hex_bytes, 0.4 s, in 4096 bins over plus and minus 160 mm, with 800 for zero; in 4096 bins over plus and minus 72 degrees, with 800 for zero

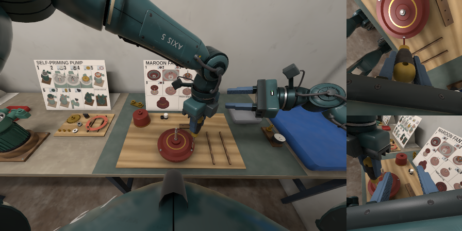R 191 246 332, -88 28 38, 29 -32 90, 50. L 81 318 275, 0 100 0, 73 0 69, 32. Base. Head 0 45. Camera 1337, 0 70 71, 100 0 0

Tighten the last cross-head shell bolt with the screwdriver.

8008008008008008008C48037FD8817FE7FF6D9D4F800800800800800
